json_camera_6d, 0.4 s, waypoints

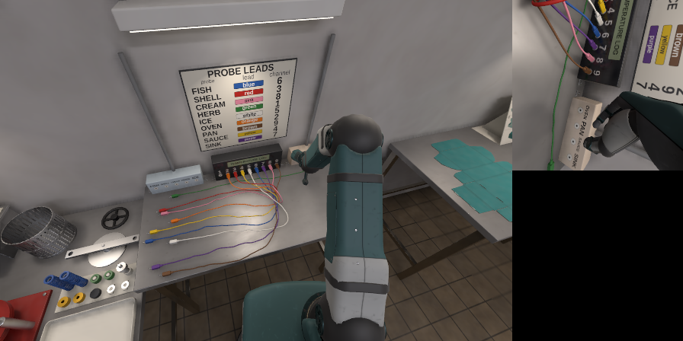R 239 -57 982, 59 4 80, -70 -46 54, 11, tips 15 29 125, 15 66 126, 6 43 74. Base. Head 0 48. Camera 1661, 0 -67 -74
{"arm": {"position": [0.239, -0.057, 0.982], "rotation": [-0.394, 0.885, 0.247, -0.701, -0.464, 0.542], "gripper": 0.011, "thumb": [0.015, 0.029, 0.125], "index": [0.015, 0.066, 0.126], "middle": [0.006, 0.043, 0.074]}, "base": [0.000, 0.000, 0.000], "head": [-0.009, 0.839]}

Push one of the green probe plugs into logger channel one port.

{"arm": {"position": [0.347, -0.073, 1.026], "rotation": [-0.545, 0.733, 0.407, -0.537, -0.678, 0.503], "gripper": 0.010, "thumb": [0.015, 0.029, 0.125], "index": [0.016, 0.065, 0.125], "middle": [0.006, 0.043, 0.074]}, "base": [0.000, 0.000, -0.001], "head": [-0.009, 0.837]}
